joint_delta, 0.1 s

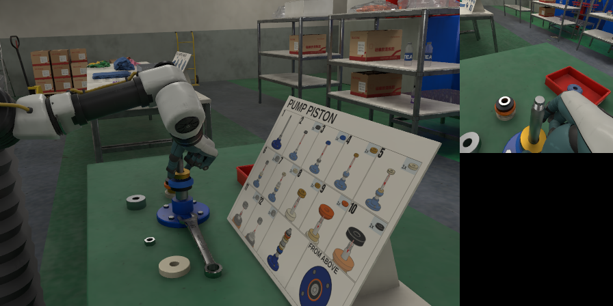R joints 23 29 78 71 -84 -24, 487 -291 913, -25 44 -86, 87 50 0, 23, tips 15 19 124, 15 70 125, 6 45 63, -10 43 56, -22 42 51. Torso joints 444. Base. Camera 241 -1144 1209, 38 88 -29, 91 -40 -4

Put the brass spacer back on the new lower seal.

R499496492495505491502t500498500i500502500m500500500r500500500l501499501 B500500500
